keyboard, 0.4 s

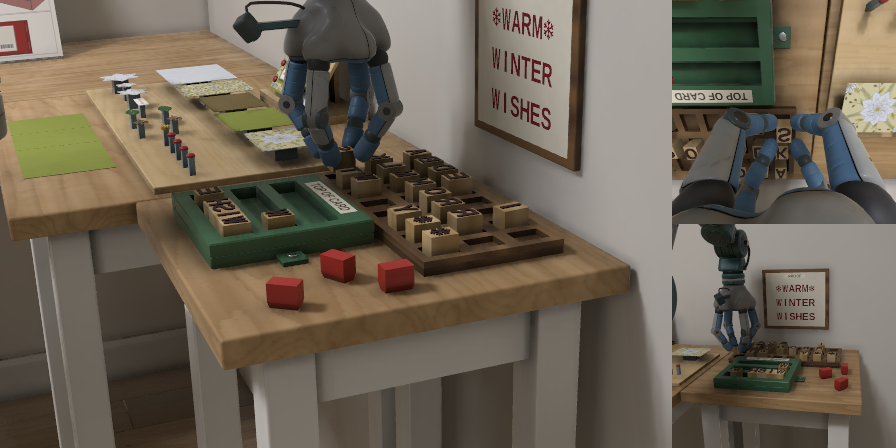R -6 288 1094, 0 100 0, 43 0 90, 30, tips 0 -25 158, 25 0 158, 0 25 158, -25 0 157. Base. Camera 337, -1 33 94, 100 4 0

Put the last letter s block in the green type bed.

> a34 r18 s19 x1
